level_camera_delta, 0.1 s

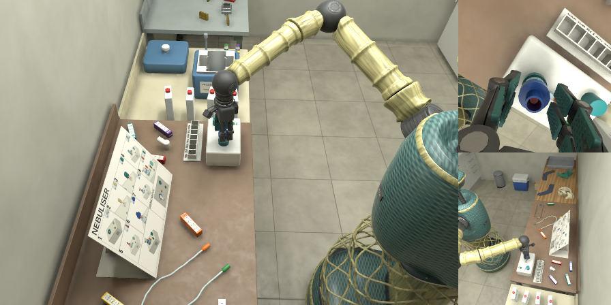R 2 1043 1030, -1 100 -1, -29 1 96, 51. Base. Camera 1192, 2 75 66, 100 -2 0

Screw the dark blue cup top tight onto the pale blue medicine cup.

R500500500500449500499 B500500500
